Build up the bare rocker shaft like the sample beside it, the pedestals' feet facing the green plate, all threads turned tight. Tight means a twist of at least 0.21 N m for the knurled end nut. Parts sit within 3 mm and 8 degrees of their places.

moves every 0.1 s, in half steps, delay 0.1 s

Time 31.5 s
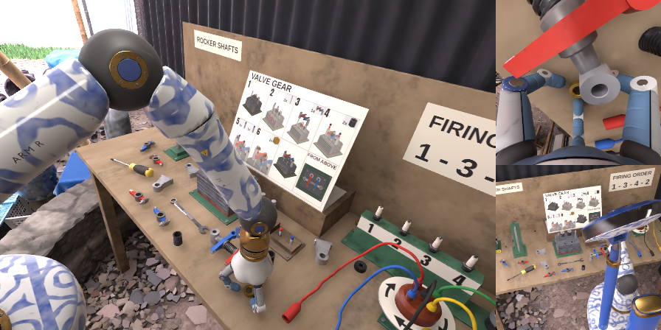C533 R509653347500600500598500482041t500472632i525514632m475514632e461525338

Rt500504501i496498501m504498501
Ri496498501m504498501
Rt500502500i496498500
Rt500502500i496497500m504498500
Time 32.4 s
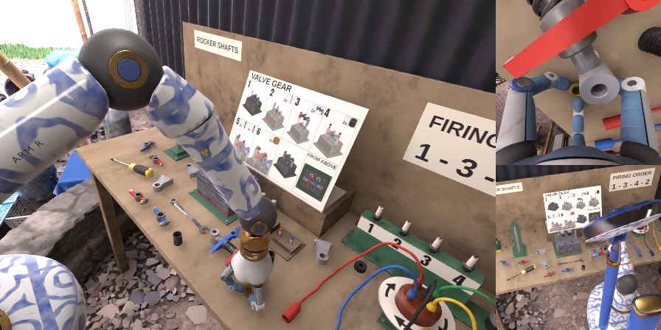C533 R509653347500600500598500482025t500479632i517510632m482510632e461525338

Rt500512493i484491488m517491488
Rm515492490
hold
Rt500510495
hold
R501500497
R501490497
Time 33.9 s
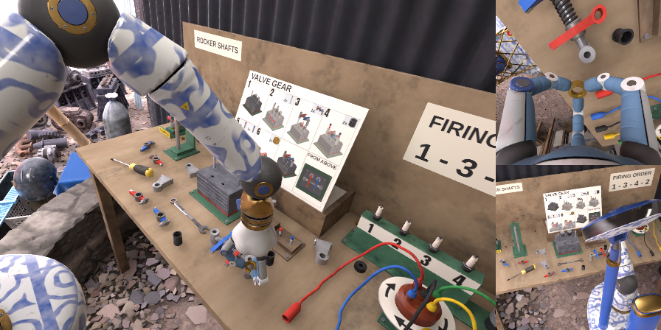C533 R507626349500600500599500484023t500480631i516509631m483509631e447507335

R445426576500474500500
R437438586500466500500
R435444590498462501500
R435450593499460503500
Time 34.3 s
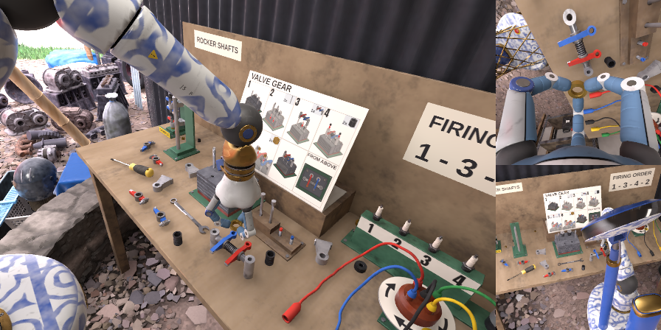C533 R496611365501600500600499504023t500480631i516509631m483509631e435501335

R436454594501460502500
R437456596500462500500
R436460599500464500500
R440466601501470502500
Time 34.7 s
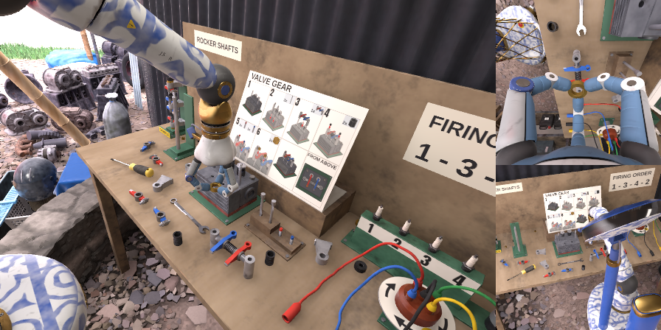C533 R482601385501600500595500532023t500480631i516509631m483509631e428500337

R449470595501476502500
R467482573
R487494545
R499500520
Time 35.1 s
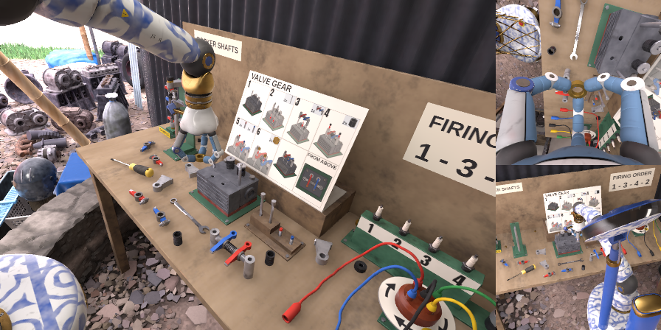C533 R473596402500600499589500545023t500480631i516509631m483509631e426505343

R502500506
hold
hold
hold
B503506500
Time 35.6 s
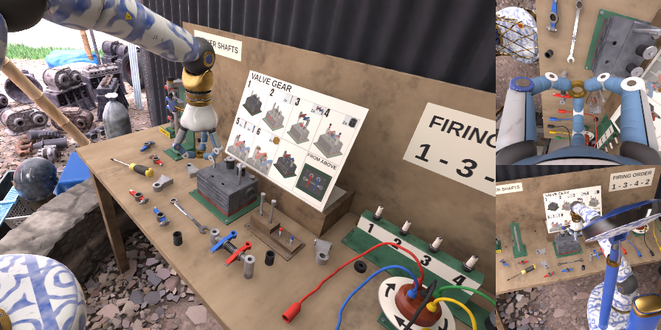C533 R473596404500600500590500545023t500480631i516509631m483509631e426505344

B508515501
B514526502
B519536502
B524545502
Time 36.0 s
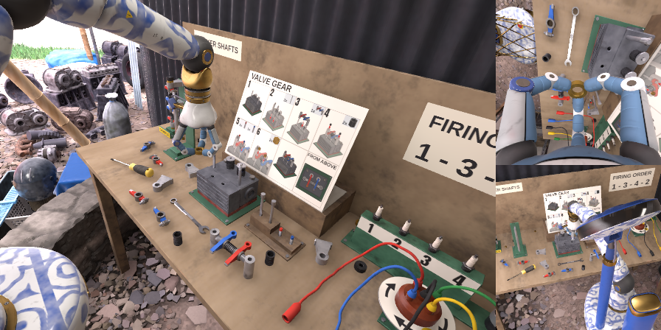C533 R471596412500600500589500545023t500480631i516509631m483509631e423505354

B527552503
B529556504
B531558503
Rt500511493i485492490m514491490 B531559503
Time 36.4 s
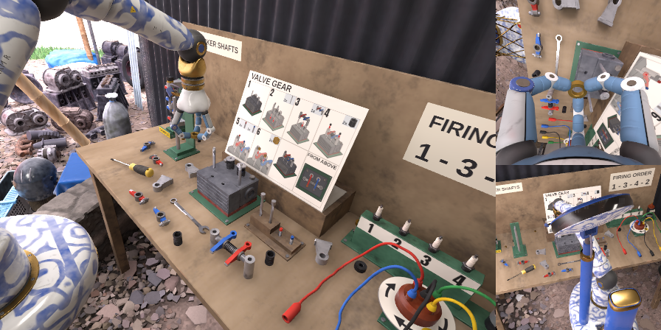C533 R463596437500600500589500546023t500480631i516509631m483509631e416505380

B530557503
B527552503
R499498498500498500500 B524546503
B520538502
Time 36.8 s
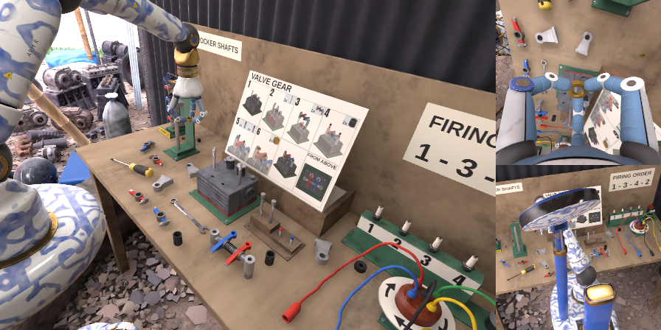C533 R455596464500600500589500547023t500480631i516509631m483509631e408505405

B515528502
B509517501
hold
hold
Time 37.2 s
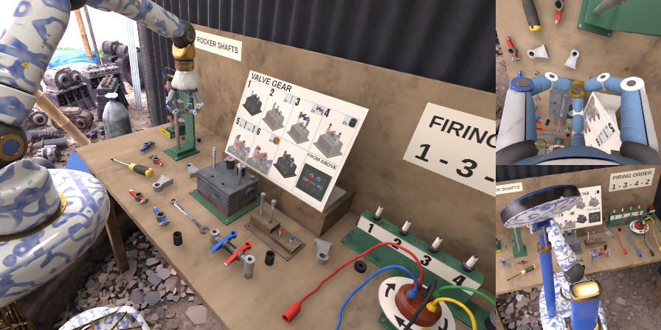C533 R451596475500600500588500548023t500480631i516509631m483509631e406505414

R501496497 B500500500
R498480501
R495460508500496500500
R483434525500486500500
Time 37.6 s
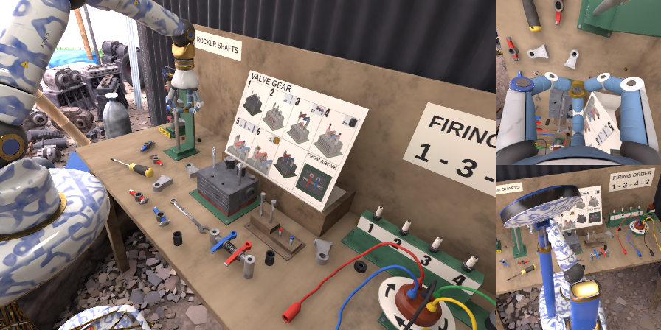C533 R450593476500600500588500548023t500480631i516509631m483509631e405504413

R468418547500478500500
R448432578500472500500
R437460595500470500500
R443496584500476500500
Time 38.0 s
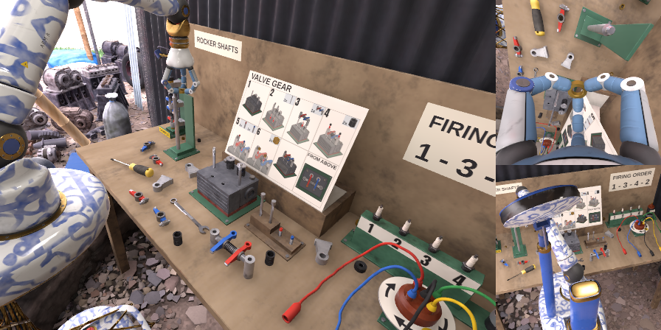C533 R443579488500600500579500562023t500480631i516509631m483509631e404509418

R457522563500484500500
R477526534
R491518513
hold
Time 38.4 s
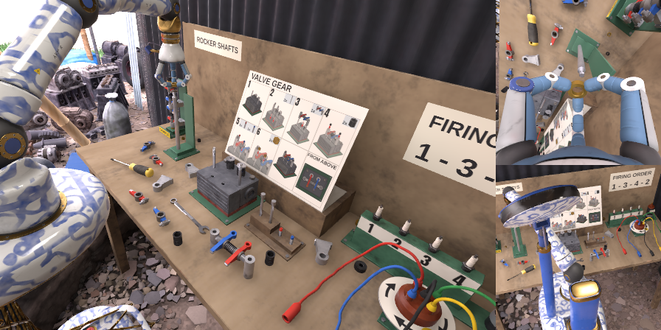C533 R435582499500600500572500569023t500480631i516509631m483509631e403516424

hold
hold
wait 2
R498508504499498503500
R495518508498496504500
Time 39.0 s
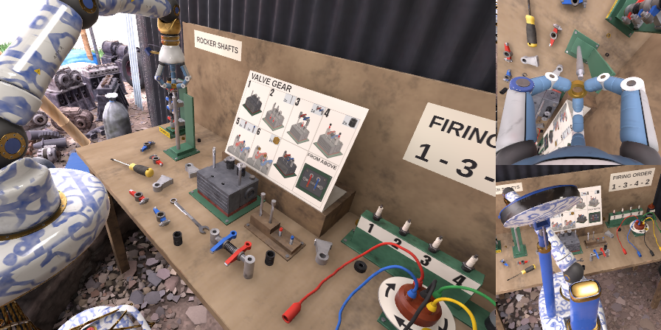C533 R435582499500600500572500569023t500480631i516509631m483509631e404516424

R497526509
R497526507498498501500i486491490m515492490
R498526504
R498524501
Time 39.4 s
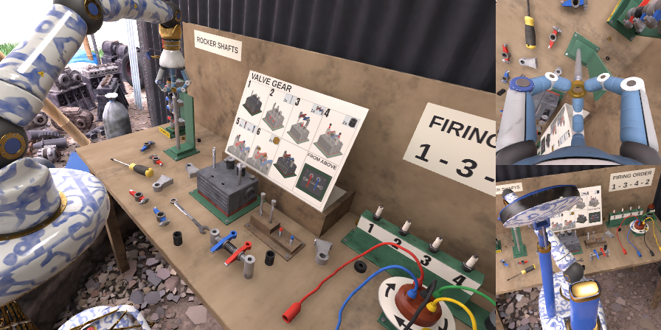C533 R434588500498600498571503571023t500480631i516509631m483509631e405519427

R500524500
R500524500
R500526500
R500526500
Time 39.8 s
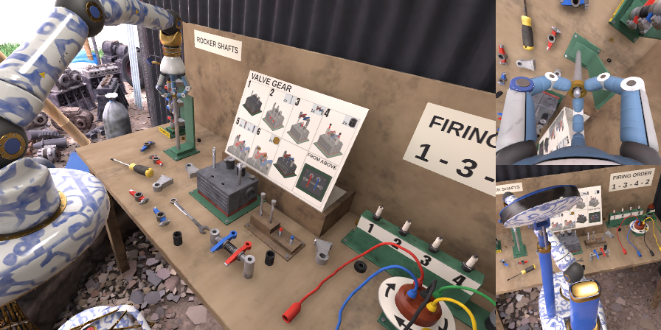C533 R434593500498600498571503571022t500480631i516509631m484509630e404520427

R500518500
hold
hold
hold
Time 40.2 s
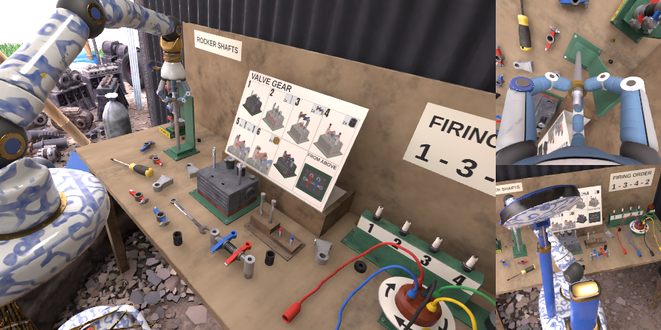C533 R434596500498600498571503571022t500480631i516509631m484509630e404521427

hold
R498510501509500492500t500510494i487492491m512492492
R498522501519500481500t500508495i489494493m510494494
R497530499528500470500t500507496i491495495m509495496
R497538499535500466500t500506497i493496496m507496497
